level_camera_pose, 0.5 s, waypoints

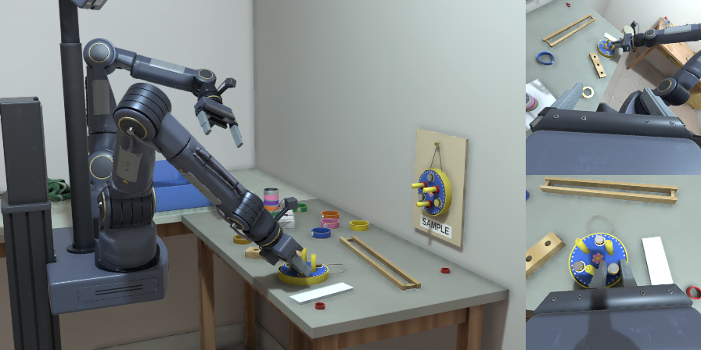R 86 545 1498, 58 73 36, 52 1 -86, 24. L -113 290 1879, 30 60 -74, -69 -40 -60, 110. Base. Camera 579, 0 21 98, 100 1 0
R521636625558573536552501414024 L472573720530560426431460440110 B500500500

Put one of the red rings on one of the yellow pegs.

R522631623559573533549500413038
